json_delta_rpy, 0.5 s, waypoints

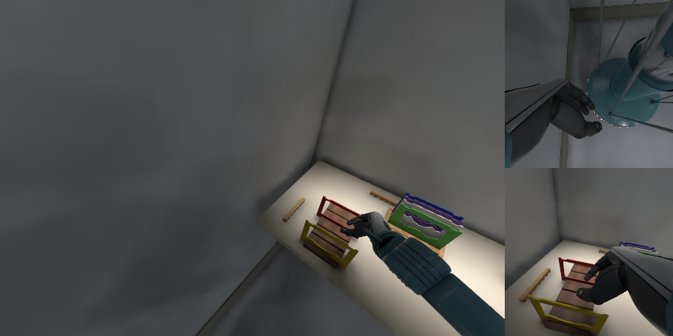R 470 -217 940, 39 42 -82, 76 -65 3, 9, tips 16 30 125, 15 64 125, 7 43 74. L -1 238 612, -60 -28 -75, -80 14 58, 26, tips 15 -26 124, 22 -67 125, 4 -67 125. Base. Camera 134 12 1424, 75 11 -66, 14 -99 0

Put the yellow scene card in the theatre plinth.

{"right": {"position": {"x": -13.1, "y": 38.8, "z": -12.3}, "rotation": {"roll": -0.5, "pitch": 0.4, "yaw": 0.8}, "thumb": {"thumb_x": -0.1, "thumb_y": 0.1, "thumb_z": 0.0}, "index": {"index_x": 0.0, "index_y": 0.8, "index_z": 0.0}, "middle": {"middle_x": -0.1, "middle_y": 0.0, "middle_z": -0.4}}, "left": {"position": {"x": 0.0, "y": -0.2, "z": -0.1}, "thumb": {"thumb_x": 0.0, "thumb_y": -0.1, "thumb_z": 0.1}, "index": {"index_x": 0.6, "index_y": 0.1, "index_z": 0.4}, "middle": {"middle_x": 0.0, "middle_y": 0.6, "middle_z": 0.0}}, "base": {"forward": 0.1, "left": 0.0, "turn_left": 0.0}}
